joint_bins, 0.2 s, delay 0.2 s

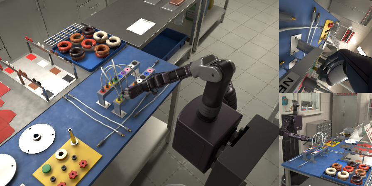R joints 68 52 -95 105 35 1 -43, 547 -57 131, 89 29 -35, -32 95 -1, 10, tips 13 27 105, 21 49 106, 5 49 105, -8 36 47, -18 35 43. Torso joints 748. Base. Camera -148 502 1077, 49 -48 -73, -70 -72 0

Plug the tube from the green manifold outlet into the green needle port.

125 127 128 125 127 130 127 0 129 131 126 127 127 127 128 127 127 128 128 128 128 128 128 128 128 128 128
